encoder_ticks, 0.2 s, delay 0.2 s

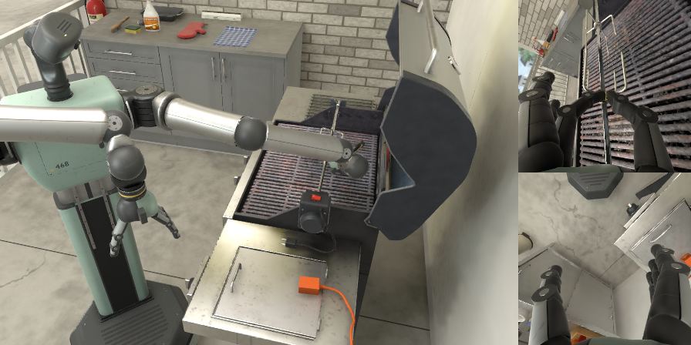R joints 130 0 -110 89 -71 41 89, 482 61 294, 0 0 -100, 0 100 0, 126, tips 0 -75 145, 23 74 147, 0 74 147, -23 74 147. L joints 91 29 117 47 31 77 -9, 310 791 159, -82 30 -48, 57 39 -72, 0, tips 0 10 144, 23 -78 145, 0 -4 143, -23 -78 145. Torso joints 788. Camera 1251 -64 1056, -68 40 -61, 51 86 -1
3532,2043,800,3060,1242,2512,3063,126,0,-75,145,23,74,147,0,74,147,-23,74,147,3088,2377,3379,2584,2395,2925,1948,0,0,10,144,23,-78,145,0,-4,143,-23,-78,145,788

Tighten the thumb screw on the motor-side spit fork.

3532,2044,801,3061,1242,2512,3064,126,0,-75,145,23,74,147,0,74,147,-23,74,147,3062,2331,3289,2641,2522,2817,1804,0,0,-14,130,23,-78,145,0,23,127,-23,-77,145,788
